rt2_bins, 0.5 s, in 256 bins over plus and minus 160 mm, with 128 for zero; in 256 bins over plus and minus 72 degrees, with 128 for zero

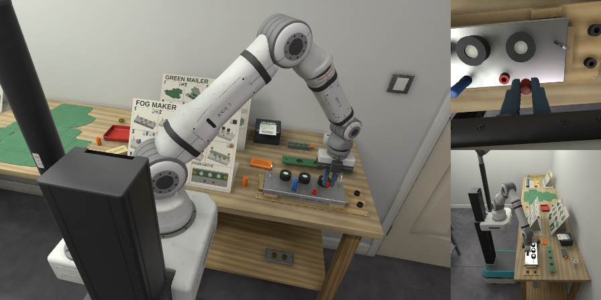R 370 -466 91, 0 -1 -100, 1 -100 1, 14. Base. Camera -433 -248 734, 81 15 -57, 20 -98 3

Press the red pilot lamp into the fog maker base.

0 125 152 122 128 128 128 255 128 128 128
